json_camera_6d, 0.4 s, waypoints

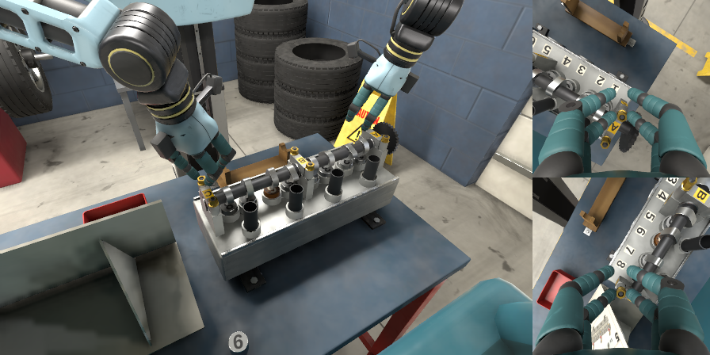R -99 -16 493, 15 55 82, 87 33 -37, 15, tips 19 -16 130, 19 15 130, -19 15 130, -19 -15 131. L 199 -126 618, -25 62 75, 53 -56 64, 14, tips 19 15 131, 19 -15 130, -19 -14 130, -19 16 131. Base. Camera 509, 0 -75 -66
{"right": {"position": [-0.099, -0.016, 0.493], "rotation": [0.480, -0.767, 0.426, 0.865, 0.334, -0.374], "gripper": 0.015, "thumb": [0.019, -0.016, 0.130], "index": [0.019, 0.015, 0.130], "middle": [-0.019, 0.015, 0.130], "ring": [-0.019, -0.015, 0.131]}, "left": {"position": [0.199, -0.126, 0.618], "rotation": [-0.812, -0.552, 0.188, 0.528, -0.560, 0.639], "gripper": 0.014, "thumb": [0.019, 0.015, 0.131], "index": [0.019, -0.015, 0.130], "middle": [-0.019, -0.014, 0.130], "ring": [-0.019, 0.016, 0.131]}, "base": [0.000, 0.000, 0.000]}

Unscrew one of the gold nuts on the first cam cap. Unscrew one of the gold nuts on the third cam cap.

{"right": {"position": [-0.096, -0.020, 0.486], "rotation": [0.658, -0.679, 0.325, 0.726, 0.459, -0.512], "gripper": 0.022, "thumb": [0.019, -0.019, 0.131], "index": [0.019, 0.019, 0.131], "middle": [-0.019, 0.019, 0.132], "ring": [-0.019, -0.019, 0.131]}, "left": {"position": [0.202, -0.134, 0.616], "rotation": [-0.677, -0.665, 0.316, 0.708, -0.471, 0.526], "gripper": 0.022, "thumb": [0.019, 0.019, 0.131], "index": [0.019, -0.019, 0.131], "middle": [-0.019, -0.018, 0.131], "ring": [-0.019, 0.019, 0.131]}, "base": [0.000, 0.000, 0.000]}
